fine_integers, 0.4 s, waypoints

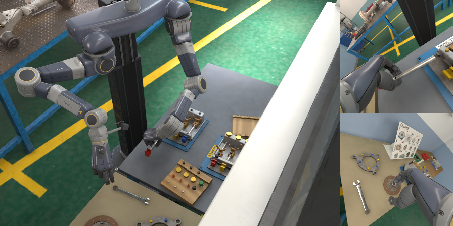R 421 -421 221, 0 0 -100, 88 -47 0, 44, tips 16 17 124, 24 76 125, 6 76 126, -10 41 66, -21 39 60. L 305 -123 69, 0 0 -100, 92 39 0, 8, tips 15 -34 124, 24 -56 126, 6 -57 125, -10 -42 56, -22 -42 51. Base. Camera 1199 -712 1358, -56 43 -71, 62 78 -2
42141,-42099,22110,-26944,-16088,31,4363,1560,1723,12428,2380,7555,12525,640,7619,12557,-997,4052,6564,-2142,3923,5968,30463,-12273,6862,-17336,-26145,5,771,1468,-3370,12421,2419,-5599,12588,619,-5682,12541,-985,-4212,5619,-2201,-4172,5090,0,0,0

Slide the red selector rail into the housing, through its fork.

42118,-42019,22159,-26949,-16095,33,4395,1547,1735,12428,2381,7547,12526,636,7582,12555,-1009,4046,6535,-2117,3924,5982,30089,-12204,3617,-17939,-25813,55,0,1713,-5369,11733,2171,-4478,12170,560,-4831,12136,-994,-4228,5609,-2167,-4175,5077,-3,7,3
